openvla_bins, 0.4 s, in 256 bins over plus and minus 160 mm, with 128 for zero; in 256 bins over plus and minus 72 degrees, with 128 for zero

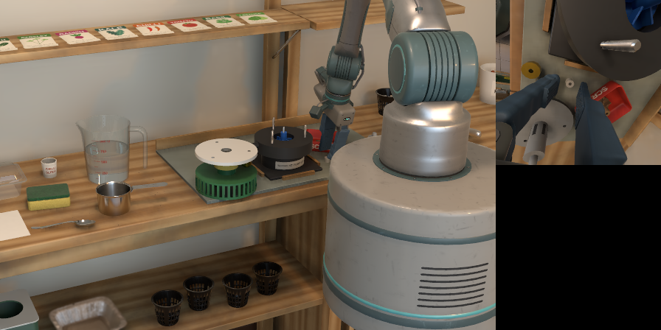R 203 -47 2134, -12 80 59, -42 -58 70, 32. Base. Camera 867, 2 -91 -41

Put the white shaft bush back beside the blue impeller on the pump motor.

128 129 129 128 128 128 92 128 128 128
